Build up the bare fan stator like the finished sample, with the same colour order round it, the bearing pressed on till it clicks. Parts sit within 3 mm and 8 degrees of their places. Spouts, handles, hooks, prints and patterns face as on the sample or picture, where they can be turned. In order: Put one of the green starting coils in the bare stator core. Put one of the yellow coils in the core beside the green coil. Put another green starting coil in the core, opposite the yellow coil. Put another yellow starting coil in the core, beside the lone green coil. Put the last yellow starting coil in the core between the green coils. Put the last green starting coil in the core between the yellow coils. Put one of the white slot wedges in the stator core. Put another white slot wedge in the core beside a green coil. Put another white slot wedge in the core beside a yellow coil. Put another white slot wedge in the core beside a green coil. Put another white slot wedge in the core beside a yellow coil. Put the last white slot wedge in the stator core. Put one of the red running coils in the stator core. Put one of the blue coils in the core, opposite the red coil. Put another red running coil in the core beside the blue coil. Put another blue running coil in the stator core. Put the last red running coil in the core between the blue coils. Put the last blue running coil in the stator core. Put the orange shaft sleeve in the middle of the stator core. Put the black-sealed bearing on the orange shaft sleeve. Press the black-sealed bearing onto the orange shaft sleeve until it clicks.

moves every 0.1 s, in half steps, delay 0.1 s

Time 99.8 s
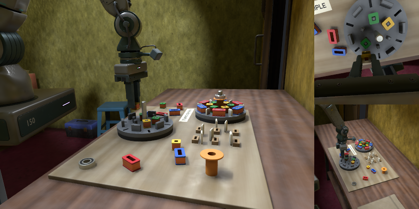C515 R482545410500600500462500407020e434413411

R496506477499488501500
R498504491
hold
hold
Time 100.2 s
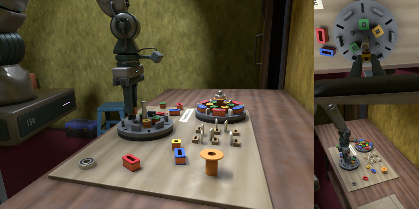C515 R481546405500600500469500405020e435414409

hold
R501504499
R503506497
R503510497
R501512499
